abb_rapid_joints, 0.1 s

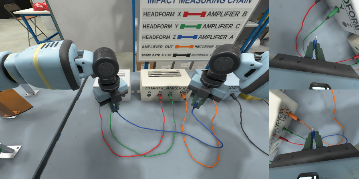R joints 114 51 -79 106 88 -97 95, 504 -260 105, 0 1 -100, -65 -76 -1, 11. L joints 127 26 -96 102 96 -86 111, 487 82 101, -1 0 -100, 59 -81 0, 11. Torso joints 362. Base. Head 0 44. Camera 212 0 468, 73 0 -69, 0 -100 0
T_ROB_R: MoveAbsJ [114.4,51.2,-78.9,106.2,88.4,-96.9,95.2], vmax, fine, tool0;
T_ROB_R: g_MoveTo 10.7;
T_ROB_L: MoveAbsJ [127.3,26.1,-96.0,102.0,96.0,-85.9,111.5], vmax, fine, tool0;
T_ROB_L: g_MoveTo 10.7;
Set_torso [361.9];
Set_base [0.0,0.0,0.0];
Set_head [0.0,43.5];

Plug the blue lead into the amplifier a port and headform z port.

T_ROB_R: MoveAbsJ [114.9,46.0,-79.1,104.4,88.3,-97.4,89.5], vmax, fine, tool0;
T_ROB_R: g_MoveTo 0.1;
T_ROB_L: MoveAbsJ [127.3,26.2,-95.5,100.2,95.6,-86.4,101.7], vmax, fine, tool0;
T_ROB_L: g_MoveTo 0.0;
Set_torso [360.9];
